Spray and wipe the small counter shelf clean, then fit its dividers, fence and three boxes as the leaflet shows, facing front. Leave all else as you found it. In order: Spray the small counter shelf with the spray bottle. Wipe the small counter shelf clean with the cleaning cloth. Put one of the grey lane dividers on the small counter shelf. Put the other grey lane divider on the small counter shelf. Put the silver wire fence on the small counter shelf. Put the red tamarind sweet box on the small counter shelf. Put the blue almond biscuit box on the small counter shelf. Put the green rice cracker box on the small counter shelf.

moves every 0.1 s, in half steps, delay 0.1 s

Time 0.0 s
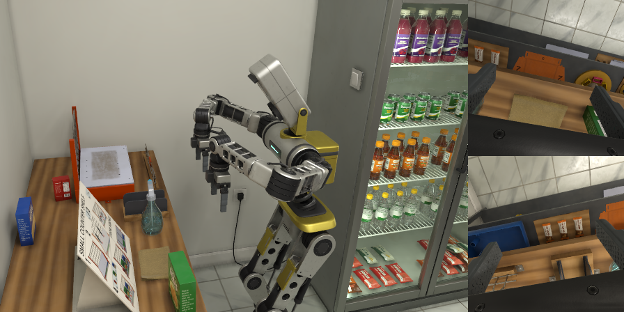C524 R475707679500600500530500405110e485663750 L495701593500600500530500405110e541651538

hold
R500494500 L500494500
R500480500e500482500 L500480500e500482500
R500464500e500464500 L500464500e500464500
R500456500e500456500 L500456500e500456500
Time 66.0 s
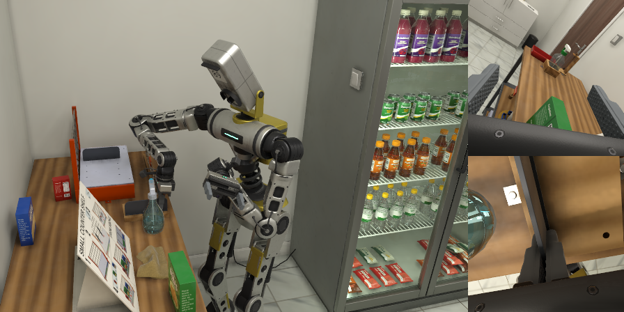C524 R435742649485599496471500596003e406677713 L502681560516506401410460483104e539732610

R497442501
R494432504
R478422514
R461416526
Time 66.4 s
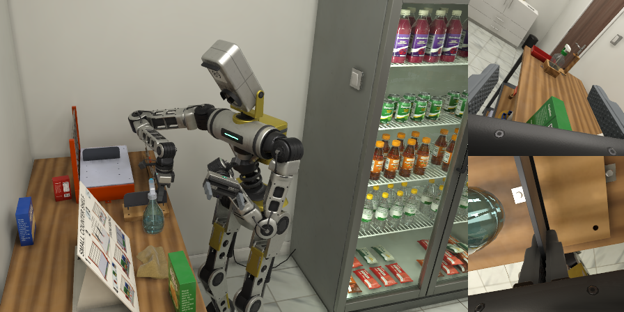C524 R434731649485599496471500596003e405673714 L502681560516506401410460483104e539733610

R449416538
R442424543
R436444556500502500500
R431464569
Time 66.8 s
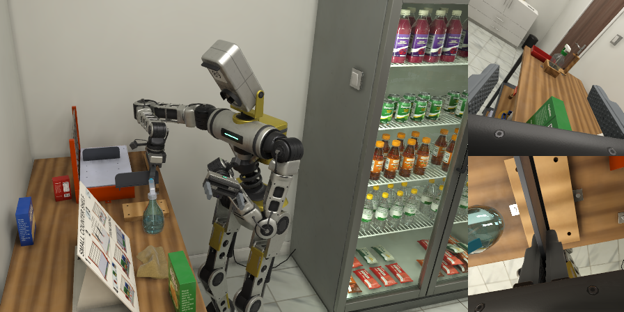C524 R422711658486599495471500596003e410662732 L502681560516506401410460483104e539733610

R428480576
R427492578
R427500578
R425502577
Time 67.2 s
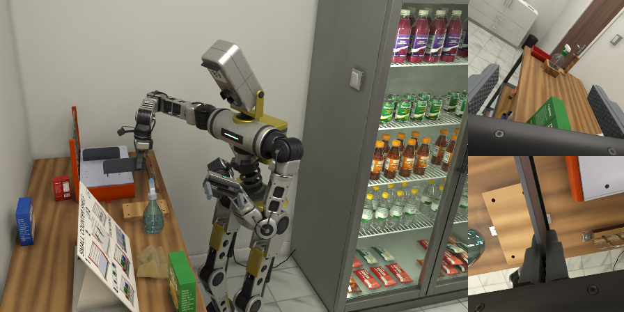C524 R408708673486599495472500596003e420660747 L502681560516506401410460483104e539733610

R424504575
R423508572
R424522570
R429538566e519502516
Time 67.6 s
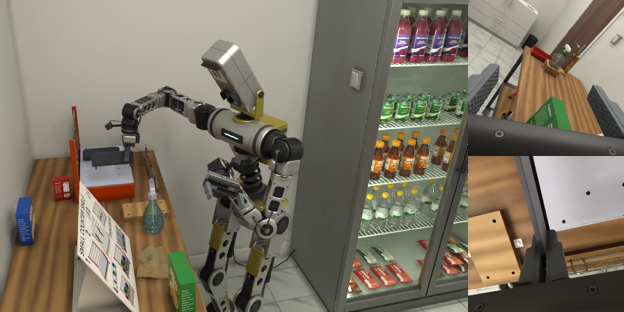C524 R390709691486599495472501596003e431657758 L502681560516506401410460483104e539733610

R443550555e511506510 Le500500500
R459554540
R476550522
R492544507
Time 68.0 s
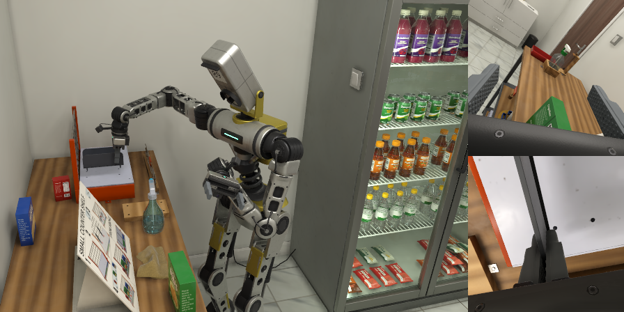C524 R378720702486599496472500596003e432658759 L502681560516506401410460483104e539733610

R497524501
hold
hold
hold
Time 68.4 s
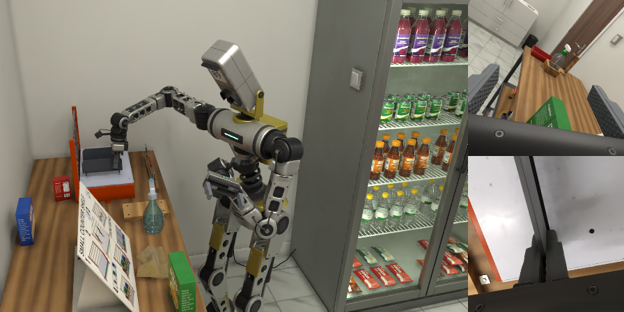C524 R378725703486599496472500596003e432658759 L502681560516506401410460483104e539733610

R501508498
R501516498
R501520498
R500520500
R500518500
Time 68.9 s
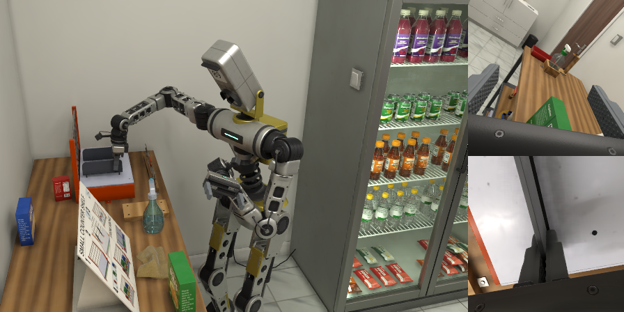C524 R378728702486599496472500596003e431658758 L502681560516506401410460483104e539733610

R500516500
hold
hold
hold
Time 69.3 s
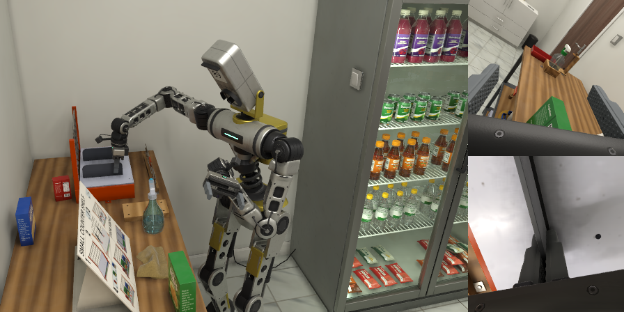C524 R378731702485599496472500596003e431658758 L502681560516506401410460483104e539733610

R500502500500500500527
hold
hold
hold
R500482500
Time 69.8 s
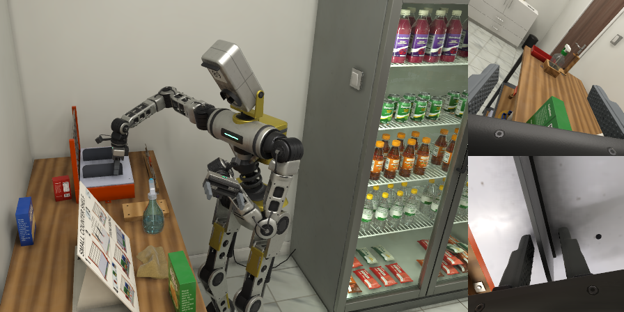C524 R378731702485599496472500596030e431658758 L502681560516506401410460483104e539733610

R502452501
R507424503500502500500
R512408508500508500500
R516426517501518498500
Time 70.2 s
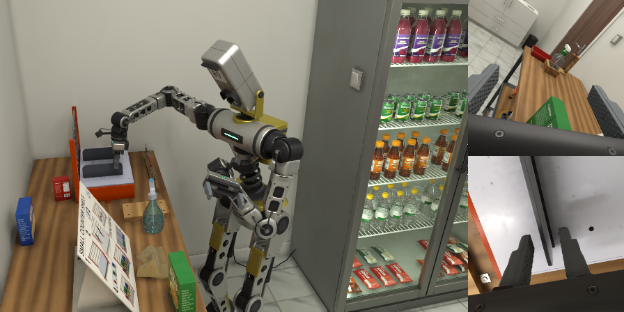C524 R378721703485599496472500596030e433658760 L502681560516506401410460483104e539733610

R522470528500528496500
R524502534500536496500e528502520
R525514536500538496500
R526514534500538496500
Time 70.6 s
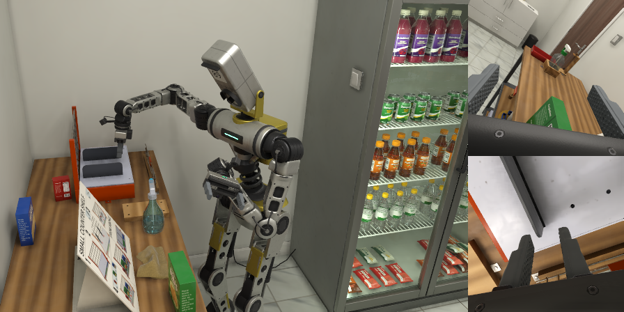C524 R383712708487599499492500600030e438657763 L502681560516506401410460483104e539733610

R527516535500538496500
R526516534500538496500
R526514534500538496500
R526512534500538496500
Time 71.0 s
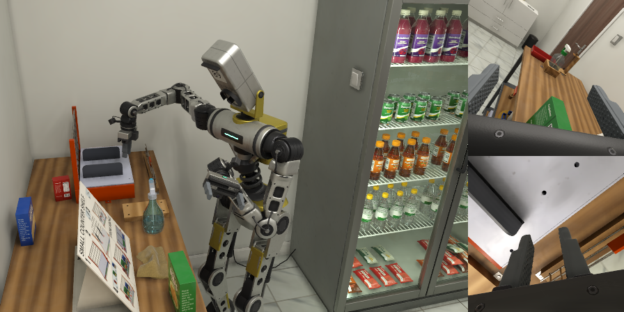C524 R389716717490599502524500597030e446655767 L502681560516506401410460483104e539733610

R526514534499538497500
R526514534497538496500e535500515
R526514534497538496500e532500511
R526514534497538496500e534500512
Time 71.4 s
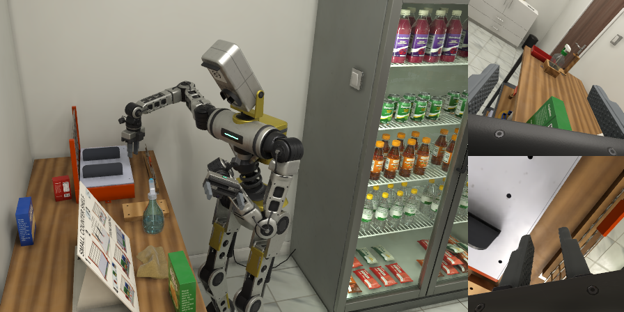C524 R394719723493600503548501588030e451655769 L502681560516506401410460483104e539733610

R526514534499538497500
R526514534499538497500
R526514534497538496500
R526512533497538496500
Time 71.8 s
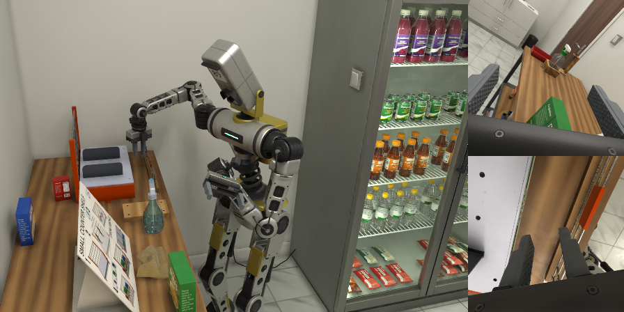C524 R400722731496600503572501570030e459654772 L502681560516506401410460483104e540732610

R526514534497538496500
R525514532496538498500e537504507
R525512532496536498500
R520510527496530498500
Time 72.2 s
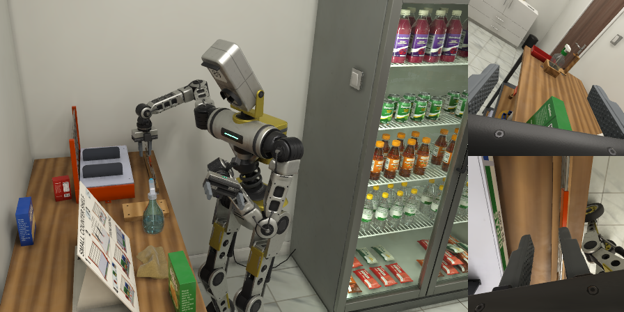C524 R406725738499600501589500546030e467653773 L502681560516506401410460483104e540732610

R516510521498524499500
R511506514501516498500
hold
hold
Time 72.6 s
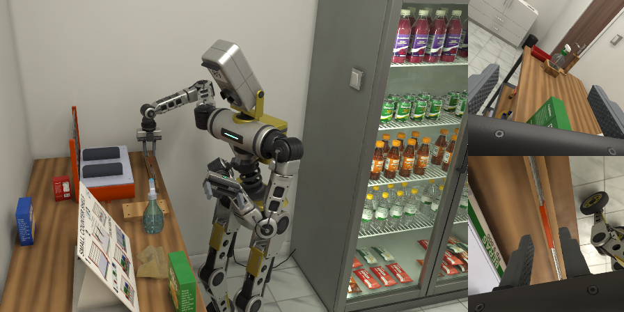C524 R409727743500600500596500528030e472653774 L502681560516506401410460483104e539732610

hold
R500520500
R500540500
R498548499
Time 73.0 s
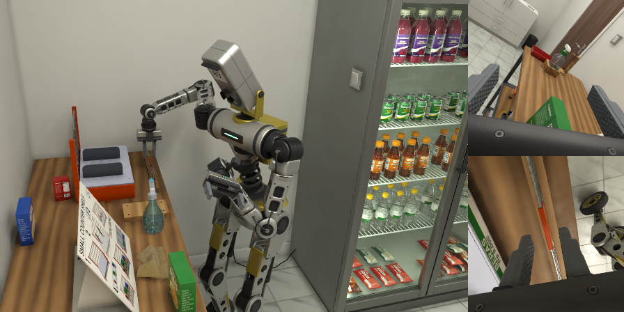C524 R409728743500600500596500528030e471653774 L502681560516506401410460483104e539732610

R498546499e487514500
R500542500e493518501
R500534500499500502500e494510499
R500520500 Le500498500
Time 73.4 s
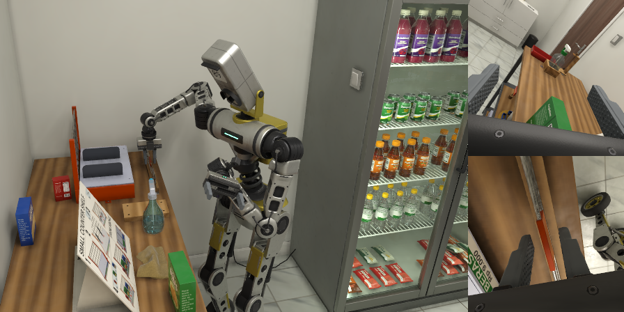C524 R409740743500600500596500529030e468656773 L502681560516506401410460483104e538733610

Re496498500
Le506496501
R500500500500500500470
R500500500
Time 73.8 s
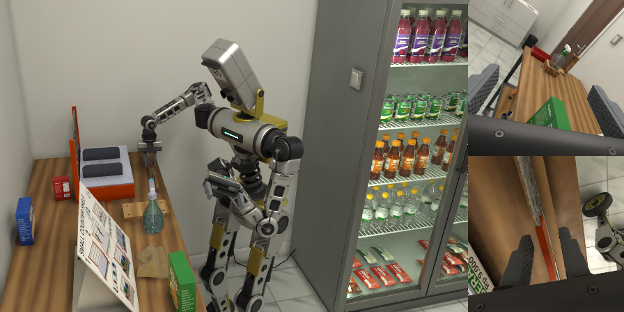C524 R409741743500600500596500528026e468657773 L502681560516506401410461483104e539733610

hold
hold
hold
hold
R500482500
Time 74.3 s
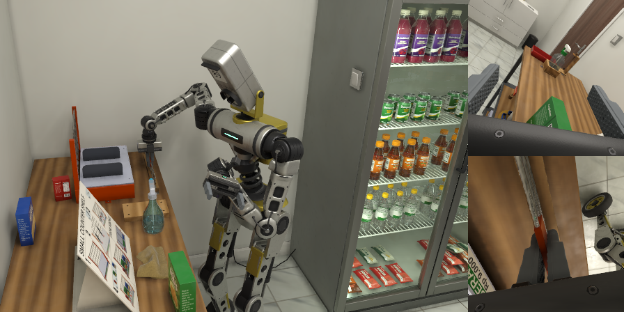C524 R409741743500600500596500528005e468656773 L502681560516506401410460483104e539733610

R500464500
R500450500
R494444499
R469444490
